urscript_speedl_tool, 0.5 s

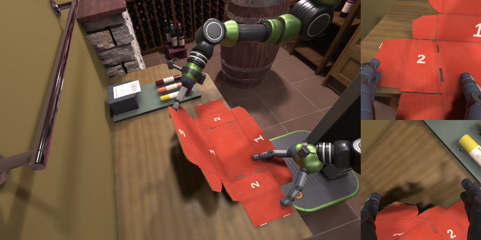R -60 464 444, -43 89 -14, 25 27 93, 126, tips 0 -77 145, 12 74 147, -12 74 147. L 207 571 197, -80 52 -29, -30 6 95, 126, tips 0 76 145, 12 -74 147, -12 -75 147. Base. Camera 1410, -10 78 61, 99 12 0

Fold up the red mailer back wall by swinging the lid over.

speedl(in_tool([-0.110, 0.080, -0.103, -0.08, -0.22, -0.80]), a=5) # right
rq_move(0) # right
set_thumb([0.000, 0.003, 0.000]) # right
set_index([0.000, 0.000, 0.000]) # right
set_middle([0.000, 0.000, 0.000]) # right
speedl(in_tool([0.000, 0.000, 0.000, 0.00, 0.00, 0.00]), a=5) # left
rq_move(1) # left
set_thumb([0.000, -0.002, 0.001]) # left
set_index([0.000, 0.000, 0.000]) # left
set_middle([0.000, 0.004, 0.000]) # left
set_base([0.000, 0.000, 0.000])
